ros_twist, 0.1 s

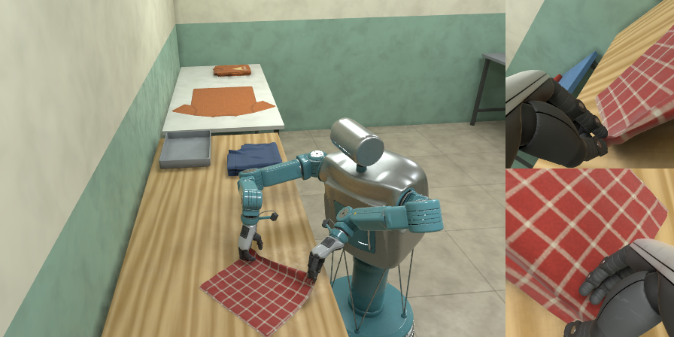R 591 -120 38, -47 -4 -88, 88 8 -47, 34, tips 15 22 125, 21 71 126, 4 71 126. L 548 123 68, 37 4 -93, -92 -9 -37, 0, tips 15 -40 124, 22 -53 126, 4 -52 126. Base. Camera 1362 815 1018, -56 -69 -46, -77 64 -2

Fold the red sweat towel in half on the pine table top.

right_twist: {linear: {x: -0.004, y: -0.001, z: 0.019}, angular: {x: 0.02, y: -0.19, z: 0.00}}
right_gripper: {position: 0.034}
right_thumb: {thumb_x: 0.000, thumb_y: 0.000, thumb_z: 0.000}
right_index: {index_x: 0.000, index_y: 0.000, index_z: 0.000}
right_middle: {middle_x: 0.000, middle_y: 0.000, middle_z: 0.000}
left_twist: {linear: {x: -0.004, y: 0.003, z: 0.010}, angular: {x: 0.00, y: 0.00, z: 0.00}}
left_gripper: {position: 0.000}
left_thumb: {thumb_x: 0.000, thumb_y: 0.000, thumb_z: 0.000}
left_index: {index_x: 0.000, index_y: 0.000, index_z: 0.000}
left_middle: {middle_x: 0.000, middle_y: 0.000, middle_z: 0.000}
cmd_vel: {linear: {x: 0.000, y: 0.000}, angular: {z: 0.00}}
